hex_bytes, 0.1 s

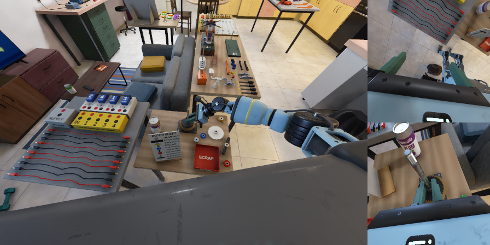R 25 569 419, -73 68 9, 12 1 99, 14. L -458 142 64, 0 100 0, 99 0 16, 110. Base. Head -9 55. Camera 652, 0 82 57, 100 0 0

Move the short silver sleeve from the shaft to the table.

8557FF7B2800800800EA0800800800800800800000800800800800800
